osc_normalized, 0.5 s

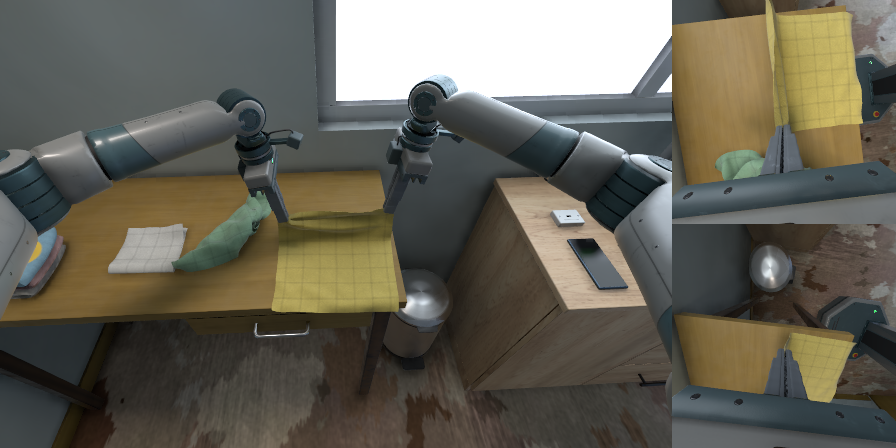R 657 -155 940, -7 19 -98, -100 0 7, 2. L 658 95 923, -6 -16 -98, -100 -1 6, 2. Base. Head -3 49. Camera 135 -4 1487, 65 -3 -76, -5 -100 0

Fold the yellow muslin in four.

[-0.288, 0.015, 0.053, -0.069, -0.281, 0.006, 1.00, -0.258, 0.009, 0.055, 0.036, -0.259, 0.003, 1.00, 0.000, 0.000, 0.000, 0.000, 0.000]
